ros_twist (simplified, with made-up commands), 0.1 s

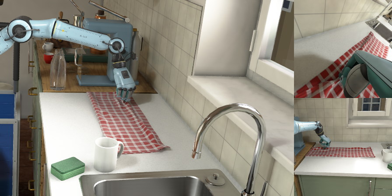R 455 773 20, -27 0 -96, 91 33 -26, 0, tips 25 52 96, 21 56 148, 7 52 88, -12 47 79, -27 46 71. Camera 2249 284 711, -89 30 -34, 28 95 11

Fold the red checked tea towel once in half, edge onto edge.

twist: {linear: {x: 0.000, y: 0.000, z: 0.000}, angular: {x: 0.00, y: 0.00, z: 0.00}}
gripper: {position: 0.000}
thumb: {thumb_x: 0.000, thumb_y: 0.000, thumb_z: 0.000}
index: {index_x: 0.000, index_y: 0.000, index_z: 0.000}
middle: {middle_x: 0.000, middle_y: 0.000, middle_z: 0.000}
ring: {ring_x: 0.000, ring_y: 0.000, ring_z: 0.000}
little: {little_x: 0.000, little_y: 0.000, little_z: 0.000}
